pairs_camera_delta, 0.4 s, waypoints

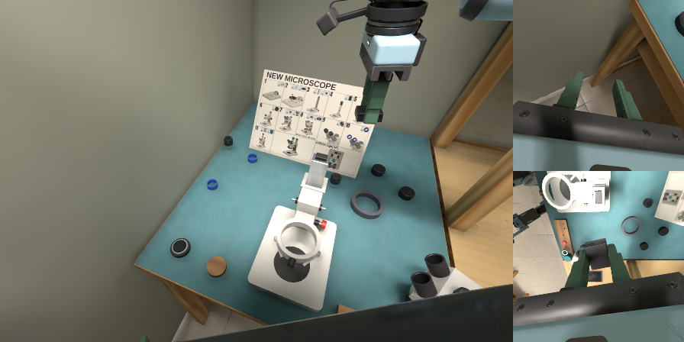R 192 -103 405, 9 74 67, 18 -67 72, 29. L -268 389 513, -32 3 95, 85 -44 30, 46. Base. Head -8 47. Camera 648, 0 -68 -73

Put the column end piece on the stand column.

R: position x=-46 y=+27 z=+47 rotation rx=+5.1 ry=+3.8 rz=+9.9 grip=-9 | L: position x=+0 y=+0 z=+0 | head pan=-0.1 tilt=+0.0
